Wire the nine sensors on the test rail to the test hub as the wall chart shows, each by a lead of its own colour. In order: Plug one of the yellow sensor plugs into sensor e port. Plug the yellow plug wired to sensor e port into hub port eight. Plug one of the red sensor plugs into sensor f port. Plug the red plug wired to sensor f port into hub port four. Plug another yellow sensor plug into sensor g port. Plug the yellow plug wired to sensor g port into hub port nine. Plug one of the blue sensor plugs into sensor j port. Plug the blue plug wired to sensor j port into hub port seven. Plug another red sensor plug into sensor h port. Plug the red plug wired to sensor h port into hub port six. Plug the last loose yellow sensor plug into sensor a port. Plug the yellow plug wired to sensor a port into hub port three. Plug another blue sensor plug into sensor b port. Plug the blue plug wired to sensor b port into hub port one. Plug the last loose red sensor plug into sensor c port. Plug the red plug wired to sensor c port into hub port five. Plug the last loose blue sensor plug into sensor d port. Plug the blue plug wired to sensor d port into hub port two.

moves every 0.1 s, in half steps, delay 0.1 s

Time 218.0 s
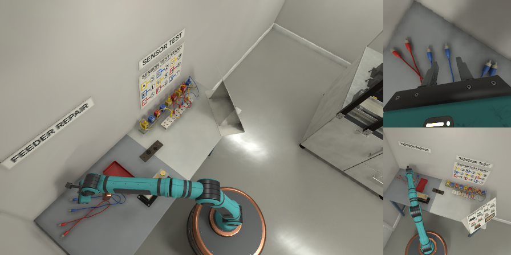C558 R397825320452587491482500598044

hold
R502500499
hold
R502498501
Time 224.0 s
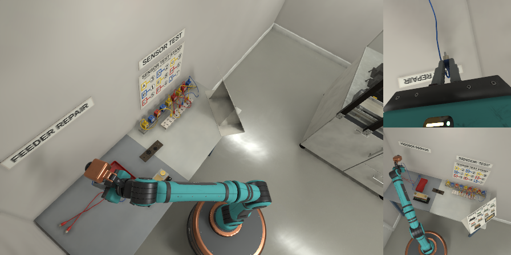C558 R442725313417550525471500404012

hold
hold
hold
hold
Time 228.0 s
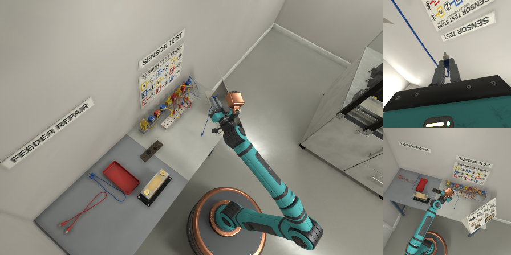C558 R562715423462501592409479463012

R465628553483502484500
R423612552484494486500
R385598552484488486500
R358584551486484487500
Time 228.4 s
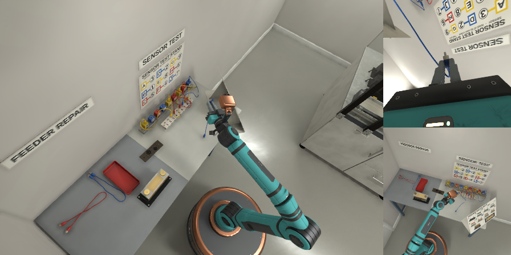C558 R560735431466512593407484468012

R341576549486482487500
R333570547489482489500
R330570546489484489500
R331572543491484490500
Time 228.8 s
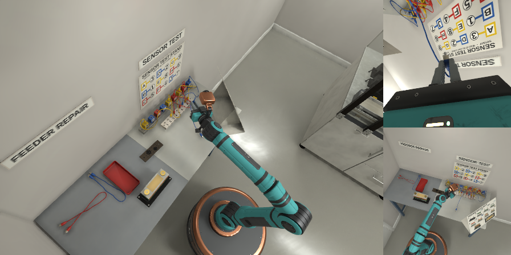C558 R538748440460522589408488462012

R335578542491486490500
R339584541491486490500
R347592539491488488500
R357598537491490488500
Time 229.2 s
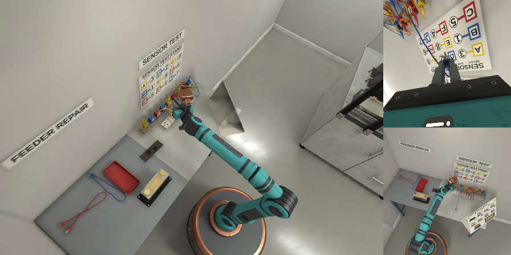C558 R513759447455529585411491456012

R372604532491492488500
R389608526491492488500
R413612521491494488500
R431614514489496489500
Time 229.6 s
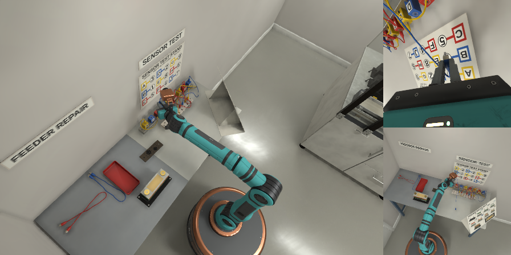C558 R492775452454536581412495452012

R453612511488496487500
R469608506490498486500
R484592502491498488500
R492576500494500491500
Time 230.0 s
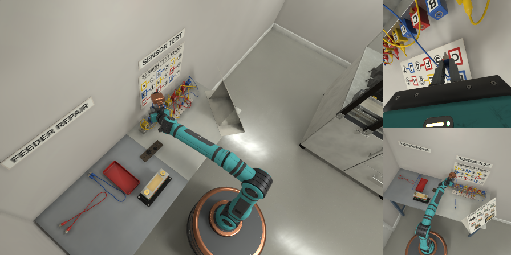C558 R483792455455544578413498451012

R498550499
R501530498497500497500
hold
hold
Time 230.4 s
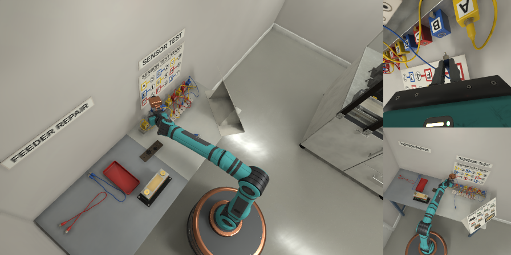C558 R481802455456548576413500450012

R502500499
hold
hold
hold
hold
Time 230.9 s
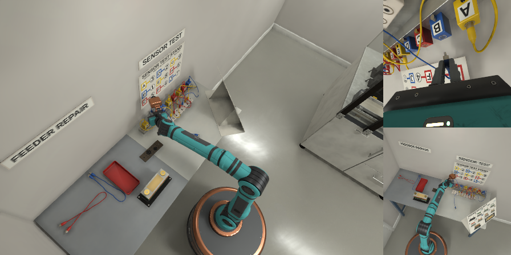C558 R482803455456548576413500450012

hold
R501498498
hold
hold
hold
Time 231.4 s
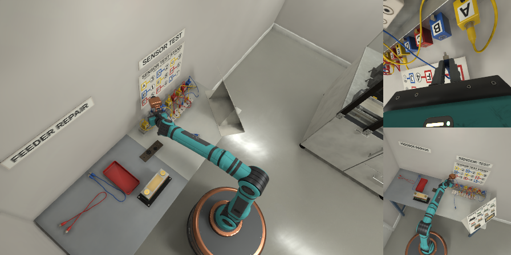C558 R482803455456548576413500450012

hold
hold
hold
R500508500
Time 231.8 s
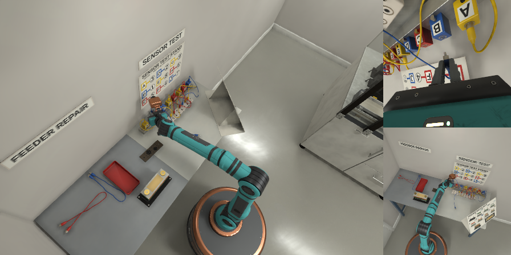C558 R481803454456548576413500450012

R498518501
R498530501
R499534498
R501532498
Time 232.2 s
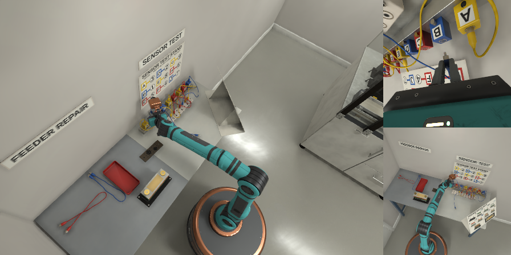C558 R481806455456548576413500450012

R501528498
R502522499
R502520499
R502516499
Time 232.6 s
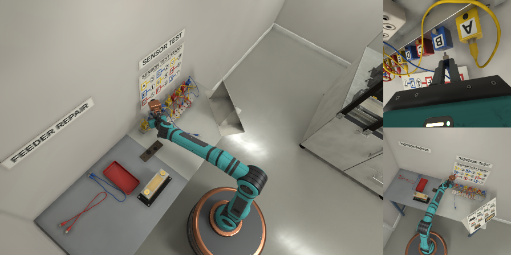C558 R481810455456548576413500450012

R502516499
R502514499
R502518499
R502520499
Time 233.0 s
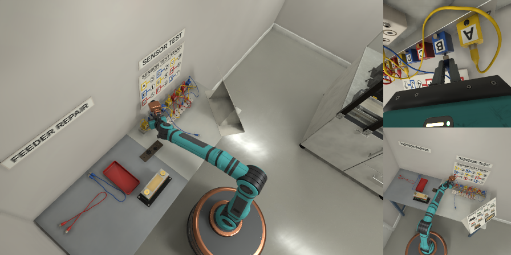C558 R481813454456548576413500450012

R502522499
hold
hold
hold
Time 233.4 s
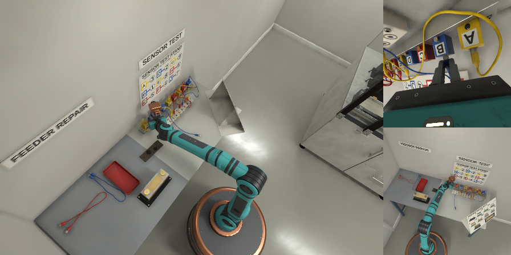C558 R481814454456547577413500450012

hold
hold
hold
hold
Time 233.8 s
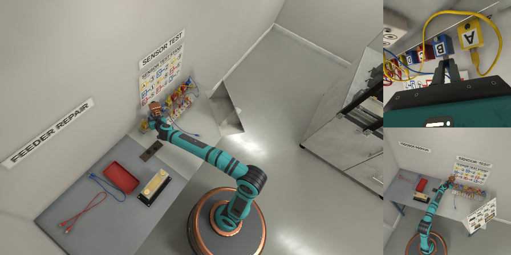C558 R481814454456547577413500450012

hold
hold
hold
hold
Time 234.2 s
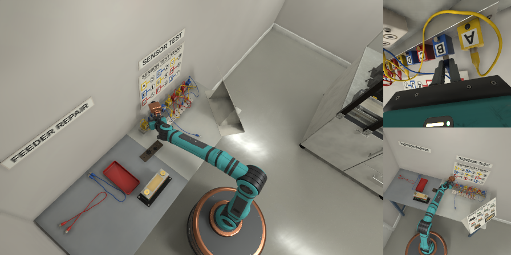C558 R481814454456547577413500450012

hold
hold
hold
hold
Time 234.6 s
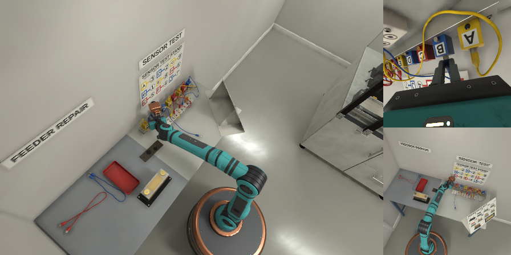C558 R481814454456547577413500450012

hold
hold
hold
hold
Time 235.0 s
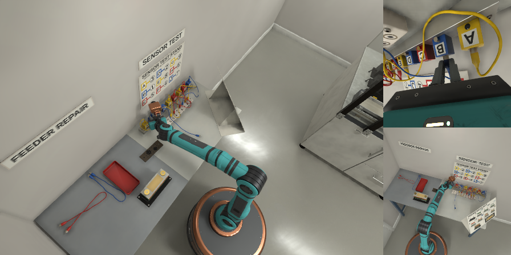C558 R481814454456547577413500450012

hold
hold
hold
R501506502497500497514
R502500499497500497509
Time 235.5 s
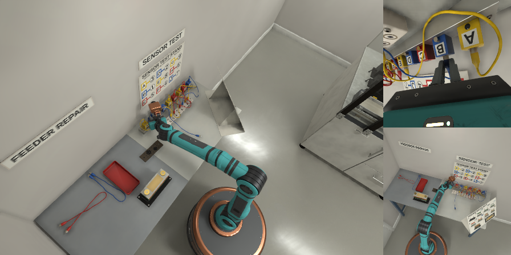C558 R481814454456547577413500450012

R505492495
R512478484
R517468473501500502500
R522460465501498504500
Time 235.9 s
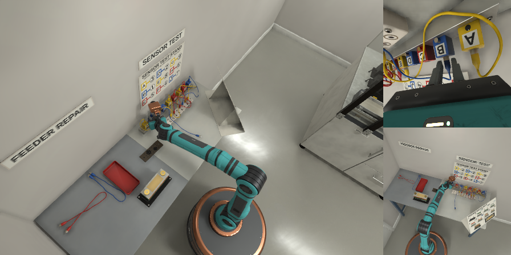C558 R481814454456548576413500450021

R530438457503498505500
R539420452507498502500
R556406456510502489500
R574410466511506472523
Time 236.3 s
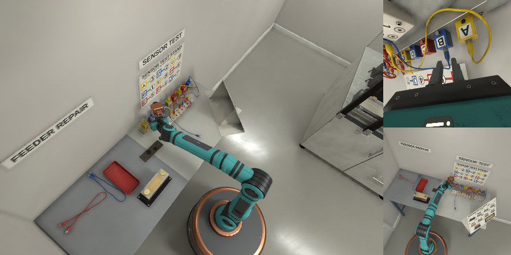C558 R485807448455546576414499450021

R591428477508510454500
R605450484502510439500
R613476488494508431500
R615492490485506428500
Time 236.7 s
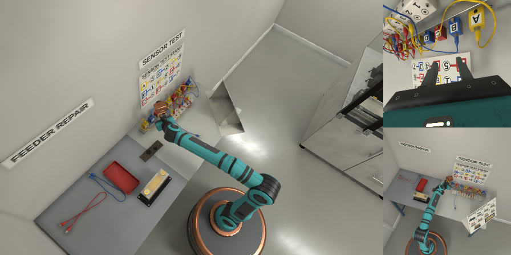C558 R497795444466550580414517453044

R615506490478502427500
R611516489471500429500
R608522487465496431500
R605524488460494434500
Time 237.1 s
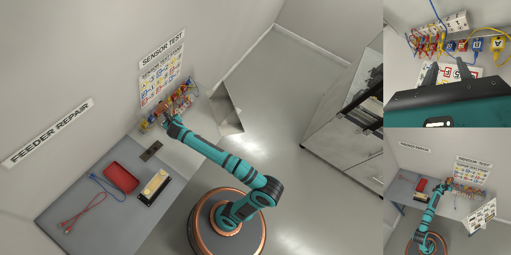C558 R514795443489565576424544452044

R600530487454492438500
R596532489451490441500
R590536488446488446500
R588536487443486449500
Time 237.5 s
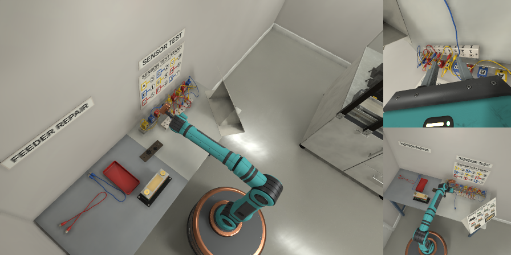C558 R529799441510579560443554438044

R581538486440484456500
R577540487437482459500
R571544487434480464500
R567546488432480469500
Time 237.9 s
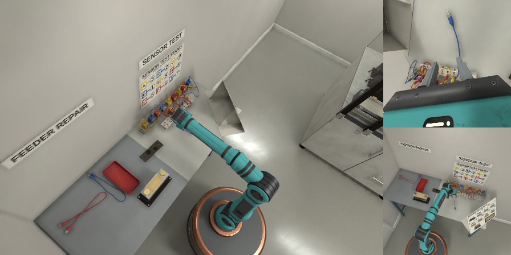C558 R541805439527589536461545419044

R563554487433482473500
R558562486436486476500
R553572488445490480500
R547576489456496483500
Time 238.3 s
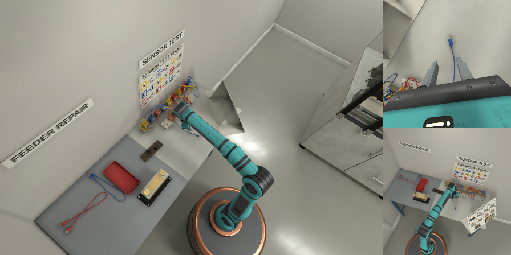C558 R551813437539592508476519405044

R535568493469498486500
R525552493481500491500
R513532494490500494500
R507516496
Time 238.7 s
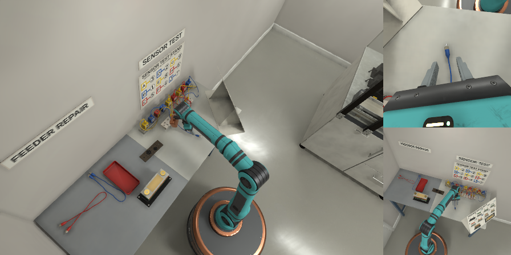C558 R557824436546588491479501402044

hold
hold
hold
R514512496500506500483
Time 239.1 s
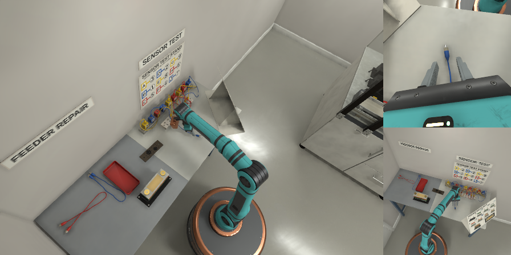C558 R557826436547588490479500402044

R525524493500512500500
R537534490
R539538490
R533534491
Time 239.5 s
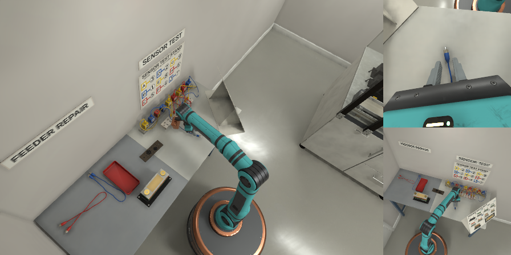C558 R560829435547588487475500403027

R523530492
R513524494
R507516496
R503510497
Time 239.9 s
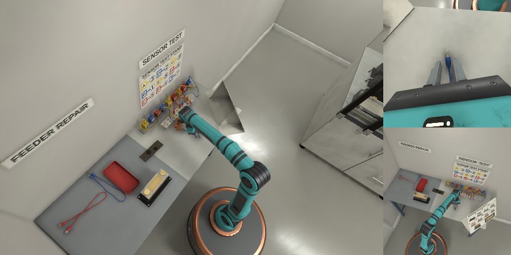C558 R564834434546588487473500404027

R501504498500500500473
hold
R501500498
hold
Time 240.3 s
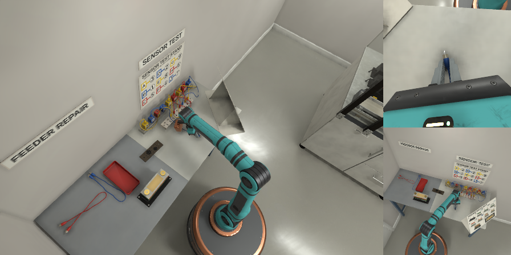C558 R564835434546588487473500404013

R501498498
R499484498
R496464499501500502500
R482440503503500512500
R466424505507500525500
R443426511512502544500
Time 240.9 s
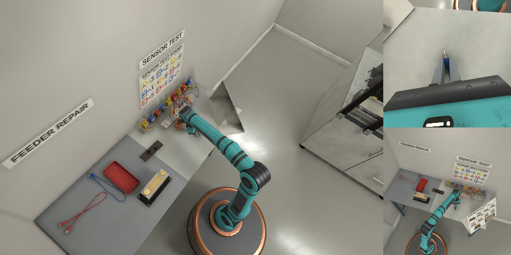C558 R564832434546588487473500404013

R426436516516502558500
R410448520519502570500
R400454523522502573500
R397456524525506576500
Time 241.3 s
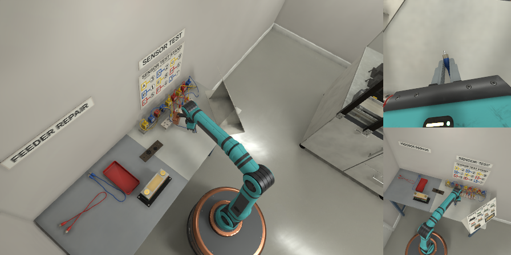C558 R556823436527596492473499404013

R397458524525512576500
R399456523525516576500
R399456525527520576500
R402452527528522573500
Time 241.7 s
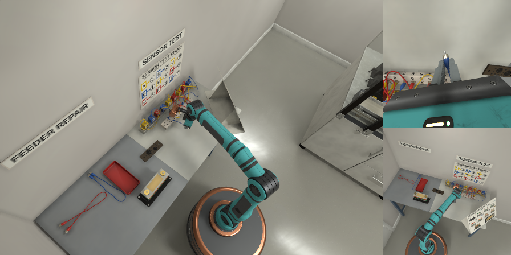C558 R539816440484599505469500405013

R402452528530524573500
R404452528532526572500
R406454529534526572500
R411464530535526567500
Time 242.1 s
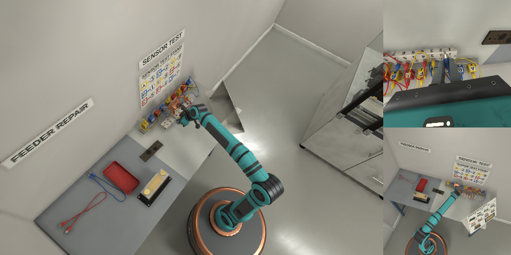C558 R524810445452585522458500409013

R415482531535524561500
R426512532532522551500
R442538530525518539500
R463552524517514524500
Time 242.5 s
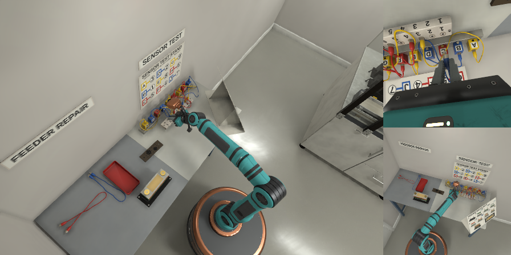C558 R510806449432560542447500415013

R479550516
R491536506
R497522503
R500510500
